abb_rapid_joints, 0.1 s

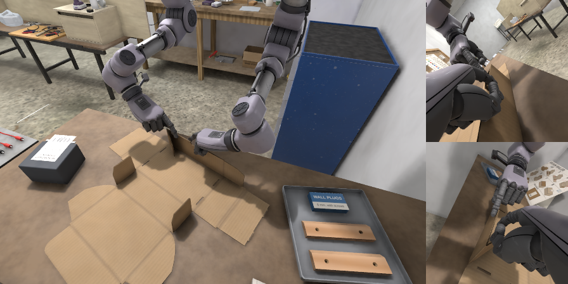R joints -25 -5 111 38 -82 -81, 227 -117 78, -5 12 -99, 25 96 10, 0, tips 33 78 95, 27 112 121, 5 40 64, -11 37 59, -27 36 54. L joints -19 -7 97 52 -83 -109, 240 51 52, 11 -35 -93, 11 93 -34, 0, tips 32 -78 95, 26 -110 121, 5 -40 62, -11 -38 59, -27 -36 54. Torso joints 705. Base. Camera 660 284 561, -66 -31 -69, -43 90 1
T_ROB_R: MoveAbsJ [-24.9,-5.4,111.1,38.2,-82.2,-80.8], vmax, fine, tool0;
T_ROB_R: g_MoveTo 0.0;
T_ROB_R: Set_thumb [32.6,77.7,94.9];
T_ROB_R: Set_index [26.6,111.8,120.9];
T_ROB_R: Set_middle [5.0,39.9,63.8];
T_ROB_R: Set_ring [-11.2,37.3,58.6];
T_ROB_R: Set_little [-26.8,35.8,54.1];
T_ROB_L: MoveAbsJ [-18.7,-6.9,97.0,51.5,-83.1,-109.0], vmax, fine, tool0;
T_ROB_L: g_MoveTo 0.0;
T_ROB_L: Set_thumb [32.3,-77.8,94.6];
T_ROB_L: Set_index [26.5,-110.4,121.5];
T_ROB_L: Set_middle [5.0,-40.1,62.4];
T_ROB_L: Set_ring [-11.2,-37.5,59.1];
T_ROB_L: Set_little [-26.8,-35.9,54.1];
Set_torso [705.0];
Set_base [0.0,0.0,0.0];

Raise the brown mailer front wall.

T_ROB_R: MoveAbsJ [-25.2,-3.3,115.3,41.7,-81.2,-81.1], vmax, fine, tool0;
T_ROB_R: Set_thumb [32.7,77.9,94.6];
T_ROB_R: Set_index [26.5,111.4,121.3];
T_ROB_R: Set_middle [5.0,39.6,64.2];
T_ROB_R: Set_little [-26.7,35.8,54.0];
T_ROB_L: MoveAbsJ [-18.2,-6.8,94.7,52.0,-81.8,-109.7], vmax, fine, tool0;
T_ROB_L: Set_thumb [32.2,-78.0,94.4];
T_ROB_L: Set_index [26.5,-109.6,121.3];
T_ROB_L: Set_middle [5.0,-39.0,71.4];
T_ROB_L: Set_ring [-10.7,-36.8,59.5];
T_ROB_L: Set_little [-26.7,-35.9,54.0];
Set_torso [704.0];
Set_base [0.0,-0.1,0.0];
